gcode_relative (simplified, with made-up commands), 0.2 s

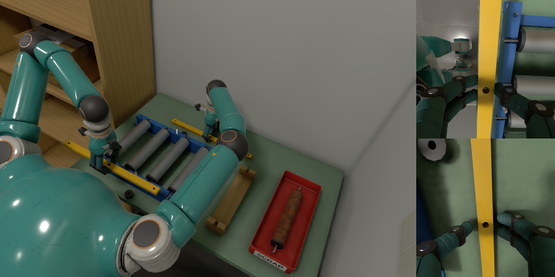R 655 -93 22, 0 0 -100, 100 -1 0, 33, tips 0 -26 146, 12 24 147, -12 24 147. L 262 73 122, 1 1 -100, 100 1 1, 16, tips 0 17 145, 12 -16 146, -12 -15 145. Base. Camera -118 -433 861, 64 29 -71, 49 -87 9

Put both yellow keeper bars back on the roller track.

T1 G91 G1 X0.1 Y0.6 Z-7.0 A0.0 B0.0 C0.0 S4.5
T1 M100 (thumb) 0.0 4.5 -1.5
T1 M100 (index) 0.0 -3.2 -0.9
T1 M100 (middle) 0.0 -3.2 -0.9
T2 G91 G1 X0.0 Y0.0 Z0.0 A0.0 B0.0 C0.0 S0.9
